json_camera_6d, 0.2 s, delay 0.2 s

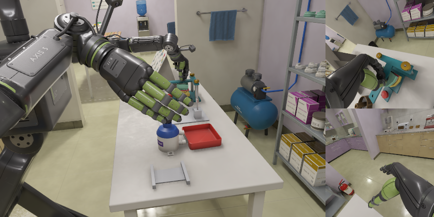R 18 -28 474, 74 45 50, 36 36 -86, 96, tips 15 -12 123, 21 106 124, 4 106 125, -13 107 122, -28 104 102. L 106 -164 1276, 5 91 41, -47 39 -79, 24, tips 17 -25 125, 23 -63 125, 6 -65 126, -10 -41 62, -22 -40 56. Base. Camera 497, -6 -91 -41
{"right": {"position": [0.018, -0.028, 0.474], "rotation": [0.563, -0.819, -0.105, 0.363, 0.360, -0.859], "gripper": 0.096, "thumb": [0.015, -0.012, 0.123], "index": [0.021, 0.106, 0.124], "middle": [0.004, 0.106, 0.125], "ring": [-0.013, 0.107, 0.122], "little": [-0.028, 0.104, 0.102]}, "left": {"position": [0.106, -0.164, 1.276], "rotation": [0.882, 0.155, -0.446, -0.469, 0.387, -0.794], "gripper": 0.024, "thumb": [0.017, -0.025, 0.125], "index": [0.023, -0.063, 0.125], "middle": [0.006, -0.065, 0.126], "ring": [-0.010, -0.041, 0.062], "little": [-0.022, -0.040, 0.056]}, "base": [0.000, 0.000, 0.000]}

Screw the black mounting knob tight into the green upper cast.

{"right": {"position": [0.018, -0.028, 0.474], "rotation": [0.563, -0.820, -0.107, 0.363, 0.361, -0.859], "gripper": 0.096, "thumb": [0.015, -0.012, 0.123], "index": [0.021, 0.106, 0.124], "middle": [0.004, 0.106, 0.125], "ring": [-0.013, 0.107, 0.122], "little": [-0.028, 0.104, 0.102]}, "left": {"position": [0.106, -0.164, 1.276], "rotation": [0.881, 0.155, -0.446, -0.470, 0.386, -0.794], "gripper": 0.009, "thumb": [0.009, -0.032, 0.122], "index": [0.028, -0.057, 0.124], "middle": [0.011, -0.064, 0.124], "ring": [-0.010, -0.041, 0.061], "little": [-0.021, -0.040, 0.055]}, "base": [0.000, 0.000, 0.000]}
